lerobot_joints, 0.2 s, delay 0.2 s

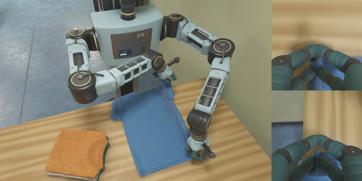R joints 91 8 -93 120 -104 53 -62, 253 178 958, -4 59 -81, 100 0 -5, 0, tips 19 -4 131, 19 5 133, -19 7 132, -19 -8 133. L joints 95 24 -113 74 -103 63 -34, 630 153 860, 37 11 -92, 0 -99 -12, 0, tips 19 4 131, 19 -5 133, -19 -8 129, -19 7 128. Torso joints 660. Base. Camera 711 -173 1567, -57 19 -80, 30 95 1
{"right_j1.pos": 91.0, "right_j2.pos": 7.7, "right_j3.pos": -92.7, "right_j4.pos": 119.5, "right_j5.pos": -103.6, "right_j6.pos": 53.3, "right_j7.pos": -62.5, "right_grip.pos": 0, "right_thumb_x.pos": 18.6, "right_thumb_y.pos": -3.6, "right_thumb_z.pos": 131.2, "right_index_x.pos": 18.6, "right_index_y.pos": 5.3, "right_index_z.pos": 132.8, "right_middle_x.pos": -18.6, "right_middle_y.pos": 7.3, "right_middle_z.pos": 132.4, "right_ring_x.pos": -18.6, "right_ring_y.pos": -8.3, "right_ring_z.pos": 132.7, "left_j1.pos": 94.5, "left_j2.pos": 24.0, "left_j3.pos": -112.6, "left_j4.pos": 74.5, "left_j5.pos": -103.5, "left_j6.pos": 63.0, "left_j7.pos": -33.9, "left_grip.pos": 0, "left_thumb_x.pos": 18.7, "left_thumb_y.pos": 4.3, "left_thumb_z.pos": 131.0, "left_index_x.pos": 18.6, "left_index_y.pos": -4.6, "left_index_z.pos": 132.6, "left_middle_x.pos": -18.6, "left_middle_y.pos": -8.5, "left_middle_z.pos": 128.6, "left_ring_x.pos": -18.6, "left_ring_y.pos": 7.0, "left_ring_z.pos": 128.1, "t1.pos": 660.2, "forward.pos": 0.0, "left.pos": 0.0, "turn_left.pos": 0.0}

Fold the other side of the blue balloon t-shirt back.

{"right_j1.pos": 90.2, "right_j2.pos": 19.8, "right_j3.pos": -94.2, "right_j4.pos": 129.0, "right_j5.pos": -102.7, "right_j6.pos": 50.6, "right_j7.pos": -65.2, "right_grip.pos": 0, "right_thumb_x.pos": 18.6, "right_thumb_y.pos": 24.5, "right_thumb_z.pos": 111.9, "right_index_x.pos": 18.6, "right_index_y.pos": -36.7, "right_index_z.pos": 97.8, "right_middle_x.pos": -18.6, "right_middle_y.pos": -34.3, "right_middle_z.pos": 98.5, "right_ring_x.pos": -18.6, "right_ring_y.pos": 34.4, "right_ring_z.pos": 98.7, "left_j1.pos": 95.3, "left_j2.pos": 18.9, "left_j3.pos": -114.7, "left_j4.pos": 71.8, "left_j5.pos": -103.5, "left_j6.pos": 65.3, "left_j7.pos": -32.2, "left_grip.pos": 0, "left_thumb_x.pos": 18.7, "left_thumb_y.pos": -23.1, "left_thumb_z.pos": 112.2, "left_index_x.pos": 18.6, "left_index_y.pos": 36.0, "left_index_z.pos": 97.9, "left_middle_x.pos": -18.6, "left_middle_y.pos": 24.0, "left_middle_z.pos": 105.4, "left_ring_x.pos": -18.6, "left_ring_y.pos": -23.9, "left_ring_z.pos": 106.1, "t1.pos": 659.1, "forward.pos": 0.2, "left.pos": 0.0, "turn_left.pos": 0.0}
